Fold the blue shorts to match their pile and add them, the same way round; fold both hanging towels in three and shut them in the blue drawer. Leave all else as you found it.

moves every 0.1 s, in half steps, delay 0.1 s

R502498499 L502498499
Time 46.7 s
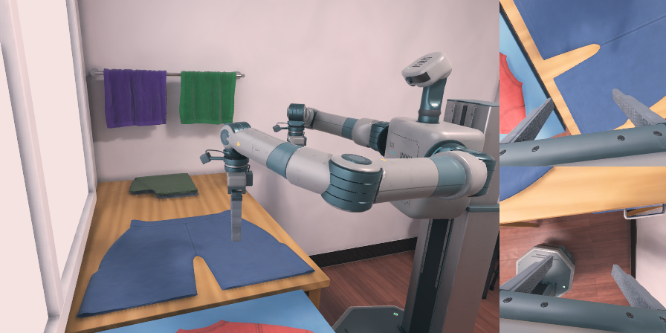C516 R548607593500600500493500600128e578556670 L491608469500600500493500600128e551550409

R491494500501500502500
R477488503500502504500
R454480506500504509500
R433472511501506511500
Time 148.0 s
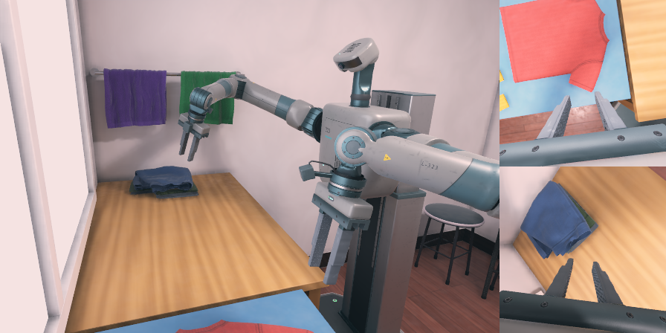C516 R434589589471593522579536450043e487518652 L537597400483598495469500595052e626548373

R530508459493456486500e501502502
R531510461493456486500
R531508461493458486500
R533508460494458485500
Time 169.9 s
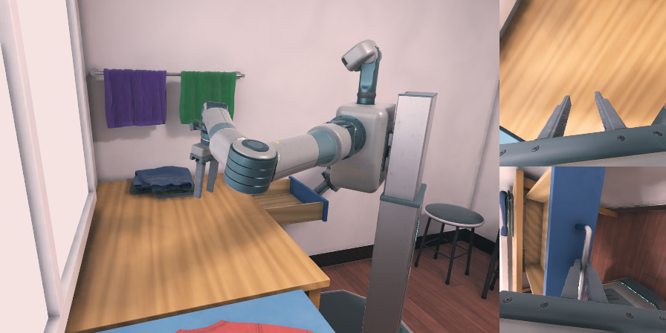C516 R587666678425560473557580520012e685555701 L463597508485598509553500585052e500548423

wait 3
R502498499500500500527
hold
hold
R500500500
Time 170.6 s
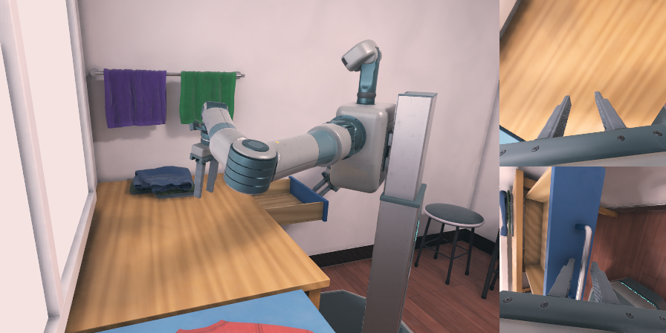C516 R587666678425560473557580520039e685555701 L463597508485598509553500585052e500548423

hold
hold
hold
R523486510499504498500
R544474520498504496500
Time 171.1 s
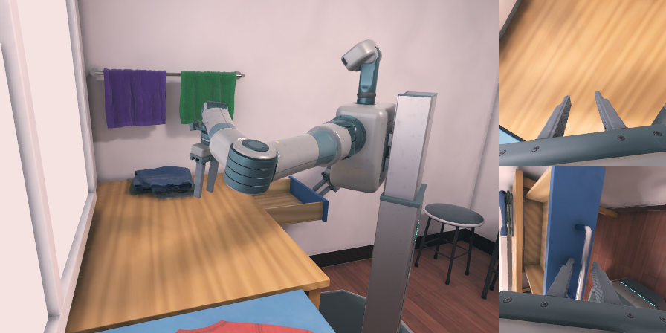C516 R587666678425560473557580520039e685555701 L463597508485598509553500585052e500548423

R559464525
R553462519498502496500
R538472512
hold
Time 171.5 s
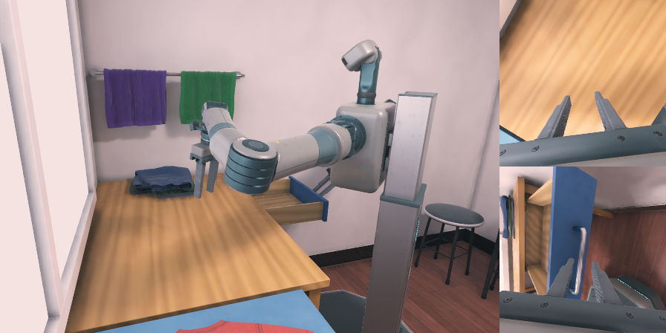C516 R596661682426562474559579518039e688547699 L463597508485598509553500585052e500548423

hold
hold
hold
R502494499 L502494499
R502484499e500486500 L502484499e498486501
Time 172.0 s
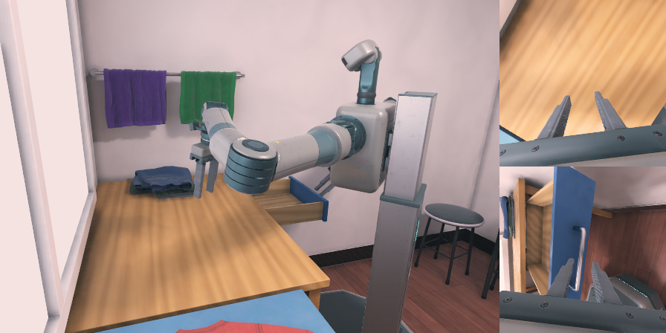C516 R597660682426562474559579518039e688544698 L463597508485598509553500585052e500548423

R502466499e500470500 L502466499e498468501
R502448499e502452499 L502448499e498452501
R502434499e502438499 L502434499e496444502
R502434499e502438499 L502434499e496442502
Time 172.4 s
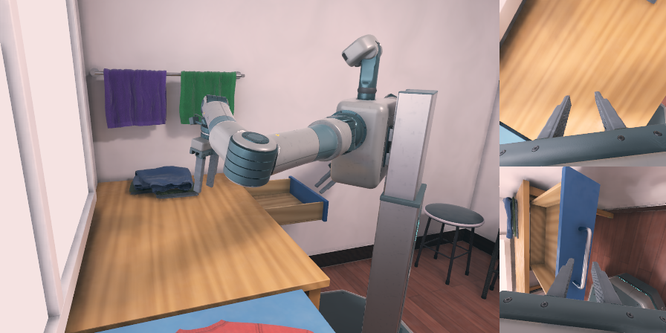C516 R597654683426562474559579518039e689539698 L463592508485598509553500585052e500544423

R501434497e500436500 L501434497e496442502
R499440498e500442500 L501440497e498442501
R500440500e498442501 L501442497e498442501
R502442499e500444500 L502442499e498442501
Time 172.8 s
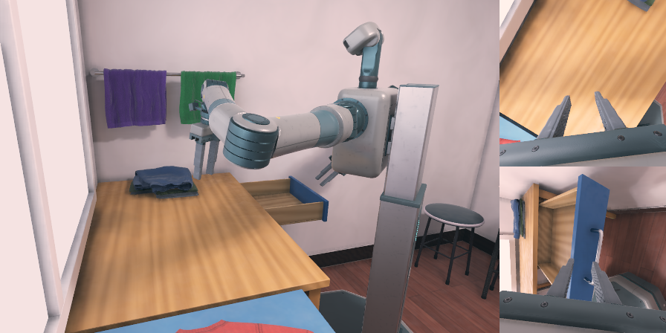C516 R597644682426562474559578518039e689529698 L463582508485598509553500585052e500534423

R502448499e498450501 L502448499e500442500
R502462499e496462502 L502460499e500450500
hold
hold
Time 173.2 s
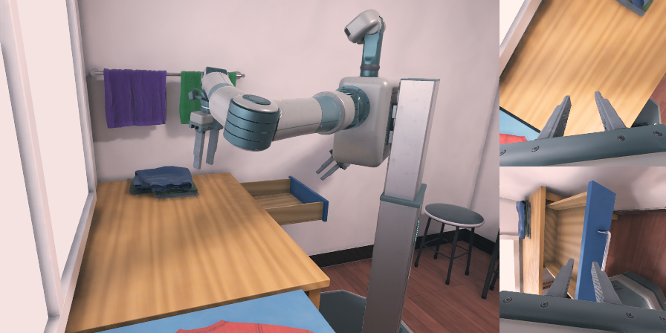C516 R597635683426562474559578518039e689520698 L463573508485598509553500585052e500525423

hold
hold
R483484493496502505500 L490502507500502504497
R462474488489504508500 L477508517500504509500
R439462483479506516500 L462512527499506516500
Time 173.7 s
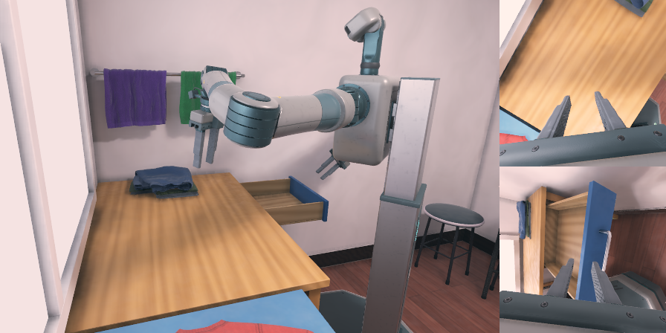C516 R596635682425561474559579517039e688519698 L463573508485598509553500585050e500523423

R425454478472508519500 L452516534498508522497
R414446478467508522500 L446518540498510526500
R405440475463510524500 L442520544497512529497
R400436474460510528500 L438520546498514530500
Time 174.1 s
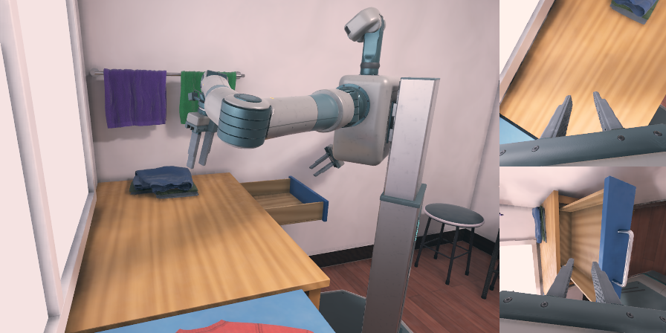C516 R587629680420552470553585506039e687524700 L457575512477597509555505583046e496524427

R397434473460510528500 L438522549499514532500
R397434476460510528500 L438520549499514532500
R397434477460510528500 L437520552499512532495e468514533
R402434477460510528500 L437518552498512530500
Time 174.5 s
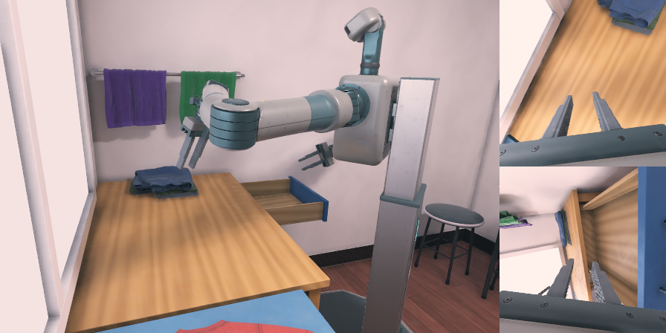C516 R568617675411529465537591481039e683533701 L445579522459591511560518578043e490527432

R409436478459510526500 L438516553498512530500
R419438480459508524500 L440510557499514532500
R429440481456504523500 L443506559498514535500
R439442483456502523500 L446502565498516535500
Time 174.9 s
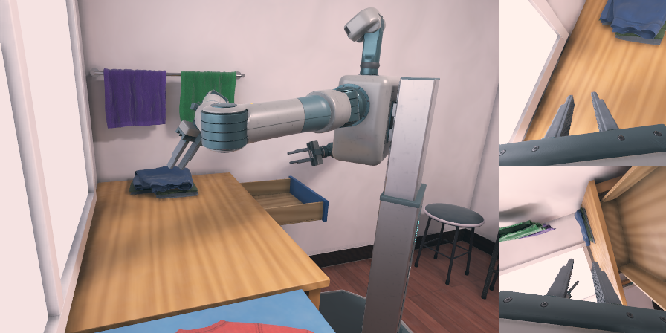C516 R552607672406507466522588458039e677545703 L434582531445582513561529573038e485530438

R447444485456500523500 L447500567498514535500
R450446486457500521500 L448500568498514535500
R451446485457500521500 L449498570498514535500
R451446488455500522500 L451496569498516535500
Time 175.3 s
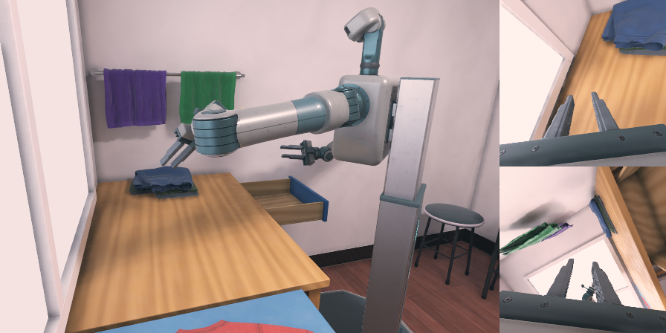C516 R542598670407486467511577437039e671555703 L425583542431570518560542568038e480535446

R451448490455500522500 L453494570498516535500e475530547
R455448492455500522500 L458494570498516535500e476528549
R456450494457500521500e450556490 L461492572498514535500e475528552
R460452496457498521500 L468490576499514537500
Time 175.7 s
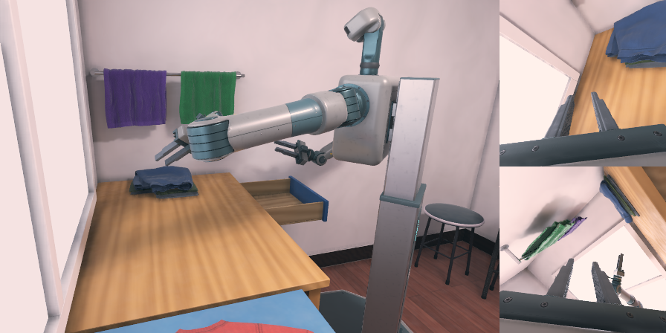C516 R533589668410467473503558419039e664565702 L417583554420556523556555562038e476540454

R462454500457498521500 L473486578499514537500
R463456504454496520500 L478486577498516535500
R464456505454496520500 L480484578498516535500
R464456505454496520500 L482484577498516535500
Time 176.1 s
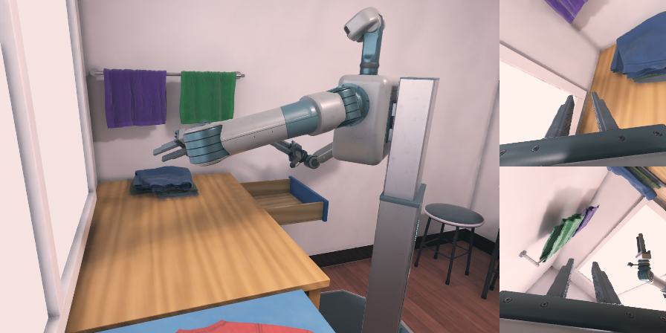C516 R526582668415451483498536407039e656574700 L412581567413539530549566557038e472546462

R464458505457498521500 L485484578498514535500
R465458507457498521500 L488484579499514537500e485530558
R467462506456496519500 L490484580499516537500
R468466508456496519500 L498484582499516537500
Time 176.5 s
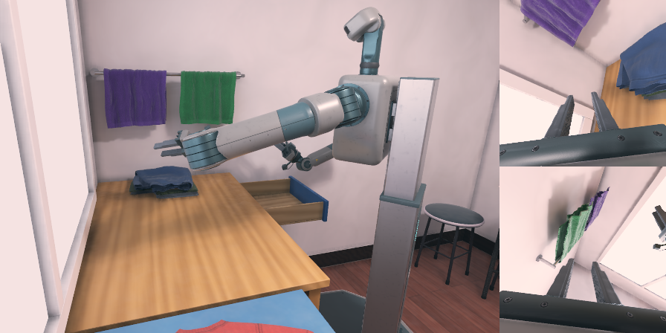C516 R520575670422438495498511401039e647584696 L408579580410521537539576552038e470551471

R470472507457496518500 L504484577498516535500
R480482504469496514500 L507488555497510524500
R489490501 L506492528499506514500
hold
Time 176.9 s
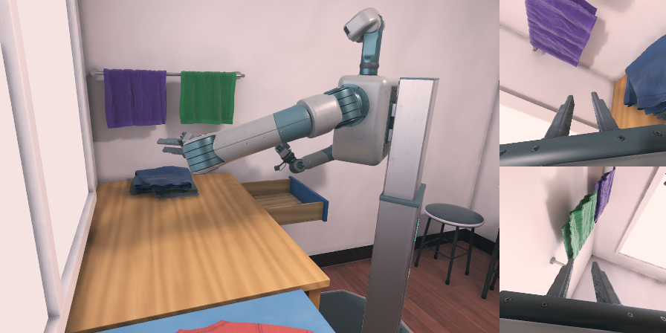C516 R515571671428431508500489401039e639592691 L408577592410506544529582549038e469556480

hold
L502498499
hold
R496496500492500502500 L503496514500502504500
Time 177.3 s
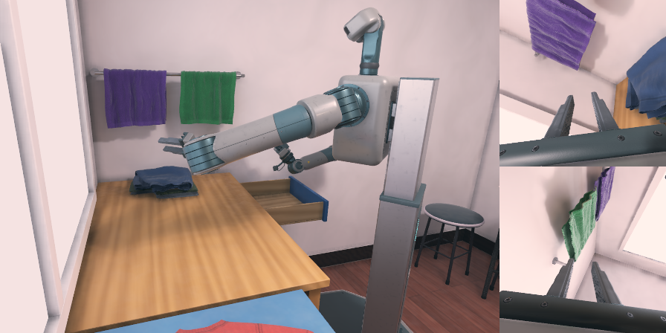C516 R514570671430430511501484401039e638593691 L409577595411502545527583548038e469557481

R484490504478498509500 L510492540499508516500
R476486506465496514500e451532472 L516488564499512528500e497522549
R468484508457494518500 L520488580498514535500e496526561
R468484508456494519500 L522488584497514538500e497526567
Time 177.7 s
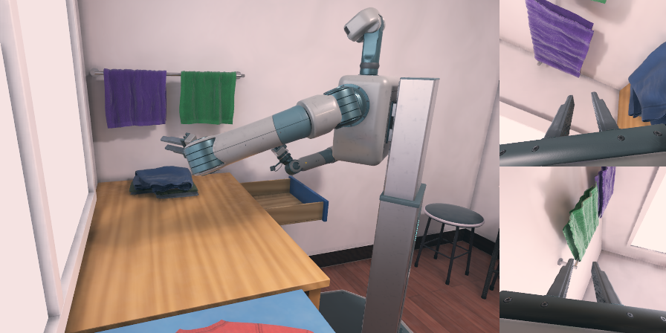C516 R511569672433428519504472404039e635596688 L410576601413494549520586547038e468559484

R467486506456494519500 L527488585497516538500e499526566
R468492503455496517500 L531490583497516538500
R467500502455494517500 L538492584497516538500
R464510496454494515500 L542498584497516538500
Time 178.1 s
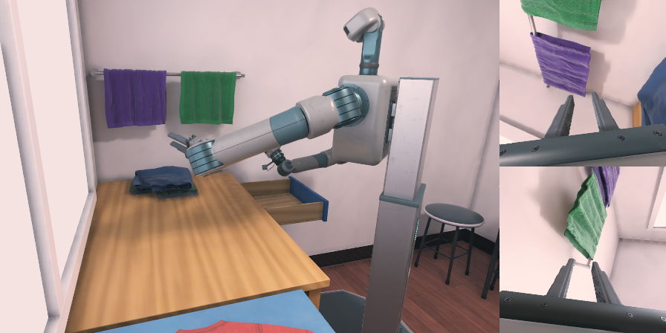C516 R505567673440428535511449415039e625602682 L414574616421476557505589545038e468563495

R463518495454494515500 L549502585497516538500e507526573
R464522492454494515500 L554504585496518539500e508522575
R465528489454494515500 L557504583496518540500e509518577
R467526488454494515500 L556504579497518538500e512518575
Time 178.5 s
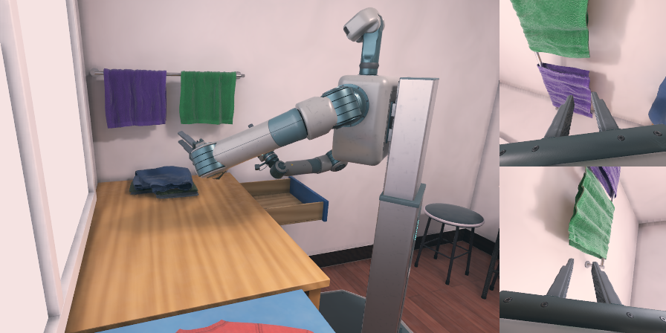C516 R499570673445434552520430432039e615609672 L422575630434461564489589544038e470568507

R467526488456494514500 L553506574496516536500e512516575
R469524489462496513500 L548506565498514530500e513512568
R475522491470496511500 L541504555498510526500
R483516493479498507500 L533504541499508519500
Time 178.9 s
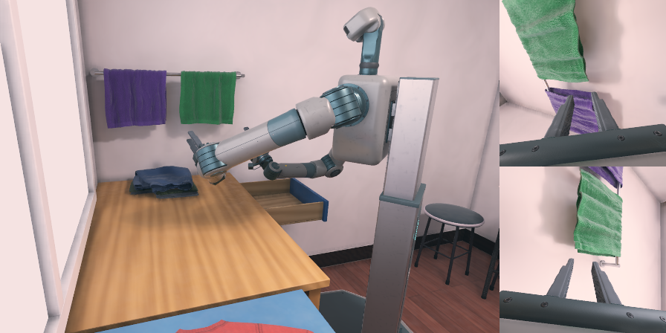C516 R493575671449444565528418451039e607614661 L430576642449450570476586544038e472571518

R491508496 L519500524
hold
hold
hold
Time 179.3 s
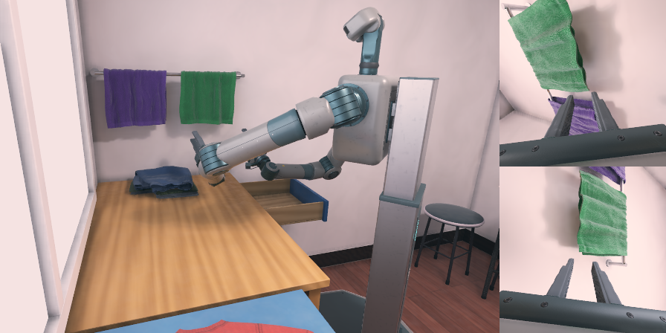C516 R491576670450447568531415457039e604616657 L433577646454447571471585545038e473571524

R495496503501500502500 L498496505501500502500
R488494507505502504504 L492494511504502503504
R479492511507502505500 L486492521507502505500
R471494518508504507507 L480492526510504506503
R466492520511504508500 L478490532511504508500
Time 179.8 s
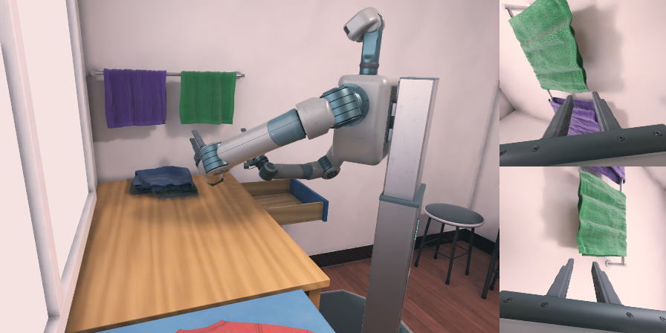C516 R490576671451446568531416456039e601615657 L432576648455446571471584546042e474572527

R462492522512504510510 L475488534513504507503
R460490523512504510500 L476486535513504507500
R459490522512504510500 L474486536513504507500
R463484524511504508500 L476482535511504508500
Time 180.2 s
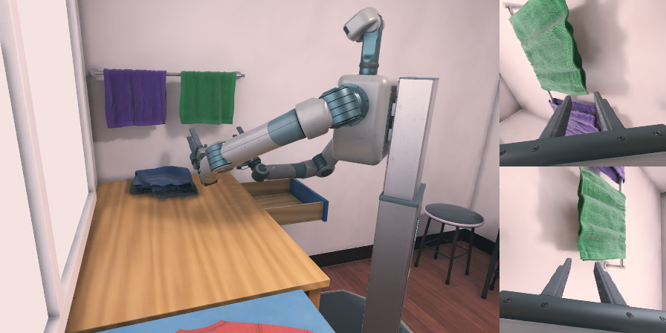C516 R483575675455438565535421449049e594612657 L428575654460438568468579553048e478573538

R468480526507504505500 L478478535509502504500
R475474529504502503500 L481470533
R477468530 L483466532503500501503
R481464533 L482464530
